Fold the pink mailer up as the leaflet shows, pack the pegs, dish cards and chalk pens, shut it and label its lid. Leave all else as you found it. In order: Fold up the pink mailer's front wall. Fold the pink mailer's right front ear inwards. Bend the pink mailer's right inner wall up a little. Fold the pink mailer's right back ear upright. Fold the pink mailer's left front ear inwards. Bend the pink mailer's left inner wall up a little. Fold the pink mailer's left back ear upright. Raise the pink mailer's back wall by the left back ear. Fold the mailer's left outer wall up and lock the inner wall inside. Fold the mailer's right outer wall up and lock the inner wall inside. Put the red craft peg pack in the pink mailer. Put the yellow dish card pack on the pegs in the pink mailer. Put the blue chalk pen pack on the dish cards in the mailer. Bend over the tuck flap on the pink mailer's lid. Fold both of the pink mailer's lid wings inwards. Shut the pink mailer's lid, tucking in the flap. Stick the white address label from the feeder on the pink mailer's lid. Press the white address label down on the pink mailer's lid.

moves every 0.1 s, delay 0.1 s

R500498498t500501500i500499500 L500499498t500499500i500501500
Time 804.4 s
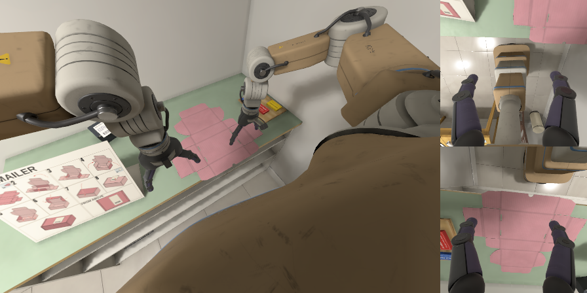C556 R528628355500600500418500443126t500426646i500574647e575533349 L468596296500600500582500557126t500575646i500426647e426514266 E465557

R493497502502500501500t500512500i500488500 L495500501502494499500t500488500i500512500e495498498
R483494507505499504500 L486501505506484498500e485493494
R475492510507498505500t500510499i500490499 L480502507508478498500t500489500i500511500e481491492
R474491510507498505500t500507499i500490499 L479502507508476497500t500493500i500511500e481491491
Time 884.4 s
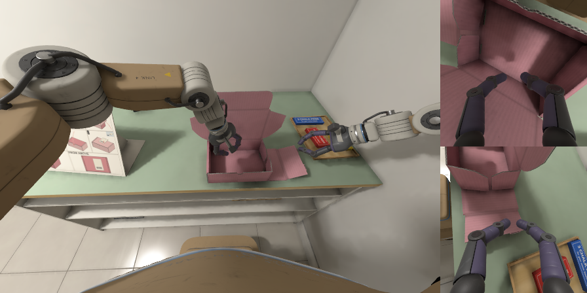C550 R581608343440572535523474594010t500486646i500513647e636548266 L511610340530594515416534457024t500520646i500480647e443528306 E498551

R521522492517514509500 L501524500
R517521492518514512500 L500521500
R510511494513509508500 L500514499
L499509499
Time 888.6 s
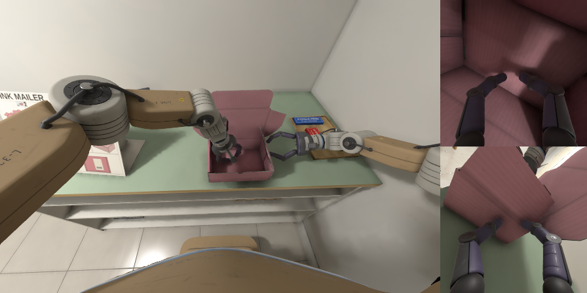C550 R550610346402521503486425564035t500470646i500522646e616559289 L513624342531594516416535458021t500517644i500480647e446537306 E498551

R496495495532489495500t500505500
R496495493532489495500
R496496493530490493500
R496497494527491490500
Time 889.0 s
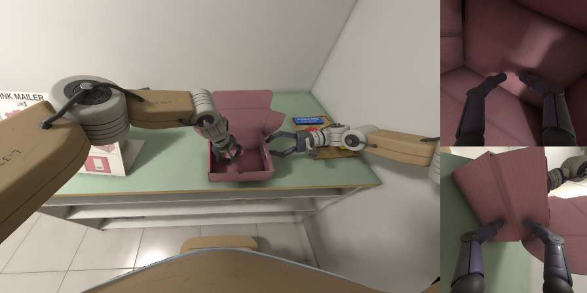C550 R549609344404528500473407525034t500475646i500526647e618554289 L513624342531594516416535458021t500517644i500480647e446537306 E498551

R495497495521493486500e503468505 Lt500531505
R494498496516496482500i500499500
R493499497511500478500i500498500
R492501497507502475500e500473501
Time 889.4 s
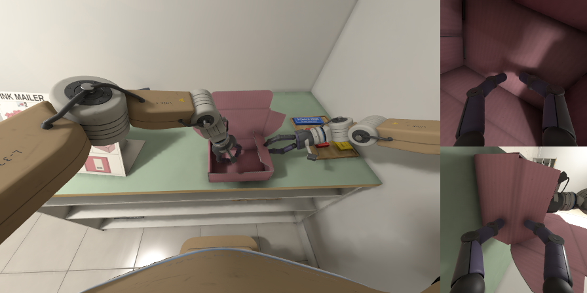C550 R548609343413550503450414488035t500476646i500527647e620537290 L513624342531594516416535458021t500517644i500480647e447537306 E498551

R492502496506503474500i500497500e497478503
R492503497505504474500e491479508
R492504498505505474500i500496500e483481513
R493506498505506474500e479484516
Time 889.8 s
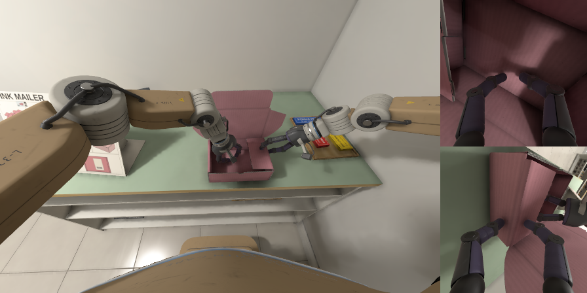C550 R545611342437577513422439485034t500476646i500526647e617528293 L513624342531594516416535458021t500518644i500480647e447537306 E498551

R494507498505506475500t500504499i500495499
R494509499506507475500t500501500i500497500
R494511499507507476500i500497500
R494512498507507477500
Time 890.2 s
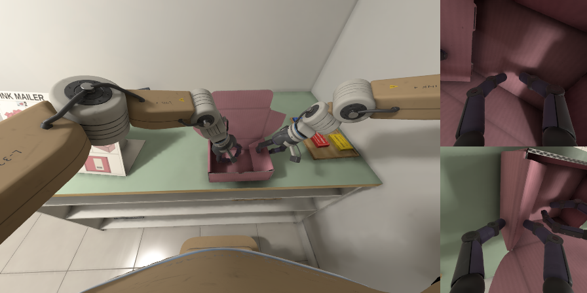C550 R544615342471592525404473489030t500477646i500524647e603522302 L513624342531594516416535458021t500518644i500480647e447537306 E498551

R495511499510507481500
R497510498514506486500
R498507497517503493500
R499505497520501498500i500498500
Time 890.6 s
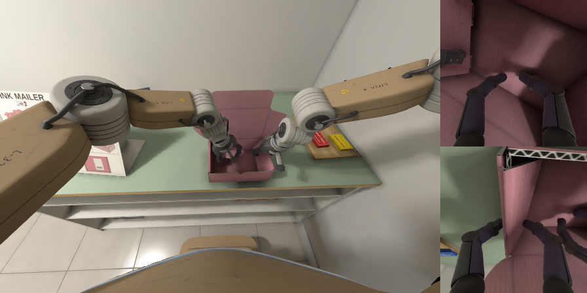C550 R544619342496590543400498495030t500477646i500523647e588523308 L513624342531594516416535458021t500517644i500480647e448537305 E498551

R500504498521501500500e491523506
R499504498520501500500e489530505 Lt500531506
R500503498515500501500t500503499i500496499e495524503
R502500498t500508497i500488496e504514500
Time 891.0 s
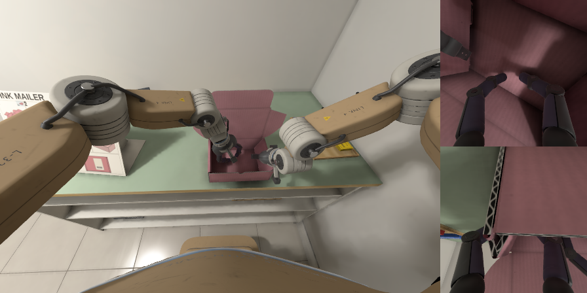C550 R544621342497576565400500496030t500477646i500523647e585530310 L513624342531594516416535458021t500518644i500480647e447537306 E498551

R505499499t500514495i500479492e511508498 Le501505499
R506498500t500516494i500474489e513506497
R505498500t500512496e511504497
Rt500510496i500474489e506502498
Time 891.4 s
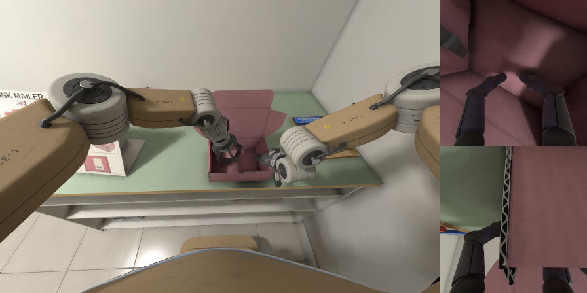C550 R546619342496572569400499495016t500487643i500519646e589533309 L513622342531594516416535458020t500517644i500480647e447535305 E498551

R502498499
Rt500508497i500474489
hold
hold
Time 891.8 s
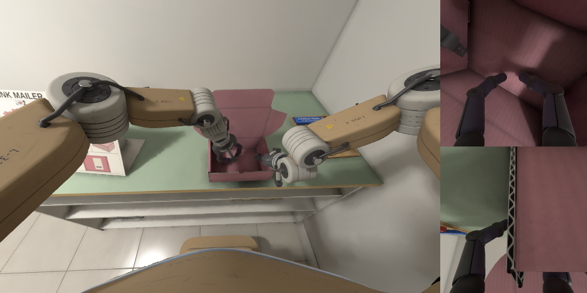C550 R546620342496572569400499495015t500488643i500519646e589534308 L513623342531594516416535458020t500517644i500480647e448536305 E498551

Rt500513494i500468484 Lt500532505
Ri500466483
Rt500515493i500465482
hold
hold
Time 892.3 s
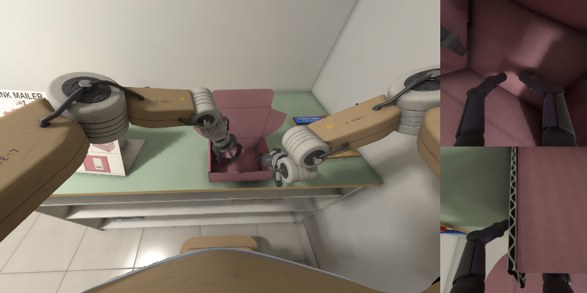C550 R546620342496572569400499495013t500488643i500518646e589534308 L513623342531594516416535458020t500517644i500480647e448536305 E498551

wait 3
Lt500531505
hold
hold
R501499499501501500500
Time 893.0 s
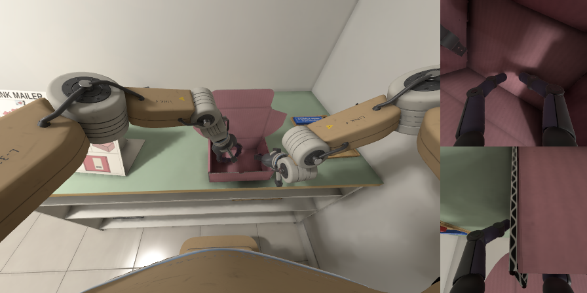C550 R546620342496572569400499495012t500489643i500517646e589534308 L513623342531594516416535458020t500517644i500480647e448536305 E498551

R501501499502501499500
R501503499
R501504499501501500500
R501505499
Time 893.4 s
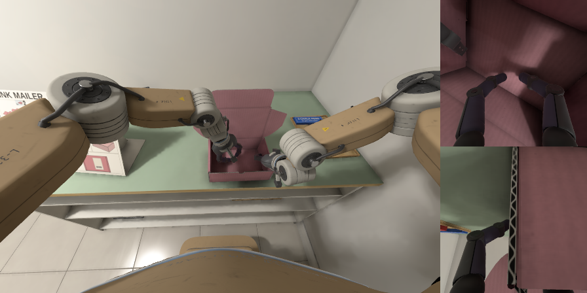C550 R546621343497570571400500495009t500490643i500515645e588536309 L513623342531594516416535458020t500517644i500480647e448536306 E498551

R501506499501500500500
R501507499
R500507498500501500500t500512495i500472485
R500507498501501500500i500475486
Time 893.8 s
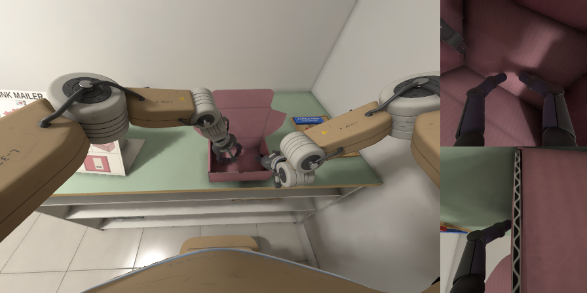C550 R547622343496569573400500495003t500491642i500510643e588537309 L513623342531594516416535458020t500517644i500480647e447536306 E498551

R500508498
R500510498t500513494i500476487 Lt500532505
R500512498501501499500
hold
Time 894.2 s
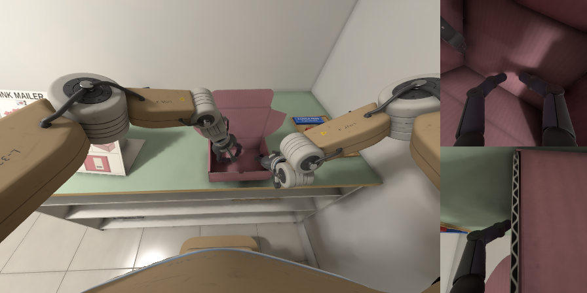C550 R547622343497568573400500495003t500491642i500510643e588538309 L513623343531594516416535458020t500517644i500480647e448536306 E498551

hold
hold
R501512498
R501513498
